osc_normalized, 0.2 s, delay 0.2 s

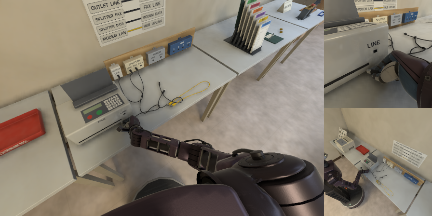R 510 58 11, 41 59 -70, 82 -57 0, 0, tips 13 31 104, 13 49 105, 5 37 57, -8 34 50, -18 33 45. Base. Head -19 55. Camera 119 -24 655, 54 -18 -82, -32 -95 0

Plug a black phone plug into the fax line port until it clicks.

[-0.052, -0.026, 0.082, 0.044, 0.038, -0.021, 1.00, 0.000, 0.000, 0.000, 0.000, 0.000, 0.000, 0.000, 0.000, -0.006, 0.000, 0.000, 0.000, -0.001, 0.006, -0.005, 0.000, 0.000, 0.000, 0.000, 0.000]
